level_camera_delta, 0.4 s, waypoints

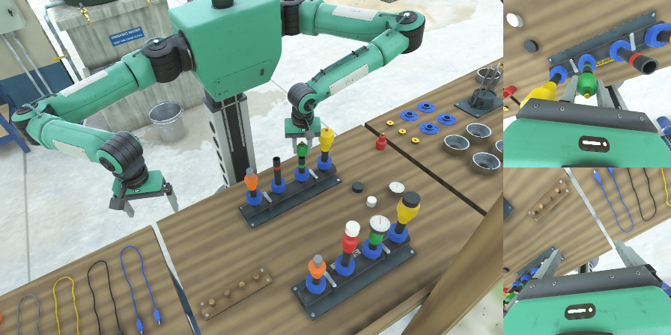R -330 662 507, 1 100 0, -100 1 -7, 108. L 89 770 803, 0 100 1, -100 -1 6, 35. Base. Camera 983, -8 72 69, 99 11 0

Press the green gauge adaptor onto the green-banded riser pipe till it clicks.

R500500500 L499529499500500500490 B500500500
